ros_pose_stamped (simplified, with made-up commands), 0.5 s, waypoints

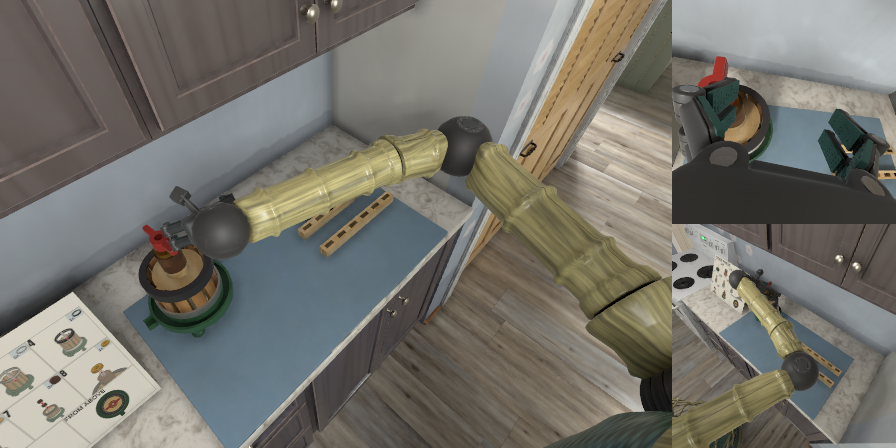R 881 5 311, 75 -15 -64, -19 -98 1, 107. Base. Camera 336 187 923, 42 -46 -78, -74 -68 0
pose: {position: {x: 0.8810, y: 0.0051, z: 0.3110}, orientation: {x: 0.901, y: -0.083, z: 0.423, w: 0.044}}
gripper: {position: 0.1073}
base: {forward: 0.0000, left: 0.0000, turn_left: 0.000}

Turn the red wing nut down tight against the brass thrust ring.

pose: {position: {x: 0.9219, y: 0.0643, z: 0.3094}, orientation: {x: 0.904, y: -0.041, z: 0.424, w: 0.028}}
gripper: {position: 0.1075}
base: {forward: 0.0001, left: 0.0000, turn_left: 0.000}
